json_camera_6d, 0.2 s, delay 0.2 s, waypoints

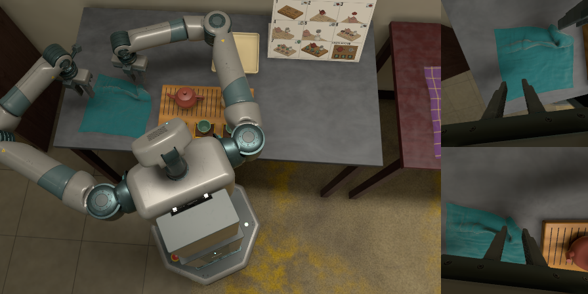R -339 -279 1553, 2 32 95, 98 18 -9, 36. L -527 -211 1472, 2 32 95, 98 19 -9, 36. Base. Camera 2264, -2 -32 -95
{"right": {"position": [-0.339, -0.279, 1.553], "rotation": [0.202, -0.931, 0.305, 0.979, 0.184, -0.086], "gripper": 0.036}, "left": {"position": [-0.527, -0.211, 1.472], "rotation": [0.204, -0.930, 0.304, 0.979, 0.187, -0.085], "gripper": 0.036}, "base": [0.000, 0.000, 0.000]}

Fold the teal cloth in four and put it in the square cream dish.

{"right": {"position": [-0.337, -0.280, 1.553], "rotation": [0.202, -0.930, 0.307, 0.979, 0.185, -0.083], "gripper": 0.036}, "left": {"position": [-0.526, -0.212, 1.471], "rotation": [0.198, -0.931, 0.306, 0.980, 0.181, -0.083], "gripper": 0.036}, "base": [0.005, 0.020, 0.027]}
